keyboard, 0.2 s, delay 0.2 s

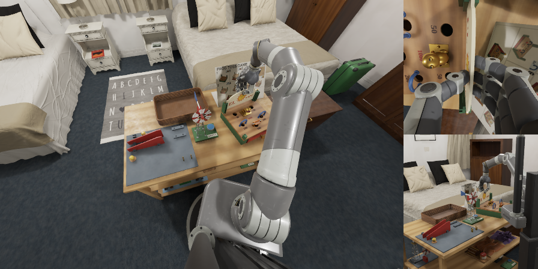R 284 624 733, -5 99 9, -45 -11 89, 0, tips 0 -12 176, 30 11 178, 0 10 178, -30 11 178. Camera 837, 0 85 53, 100 0 0

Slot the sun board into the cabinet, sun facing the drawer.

> f1 thumb 0 -20 12 index 0 11 5 middle 0 13 7 ring 0 10 5
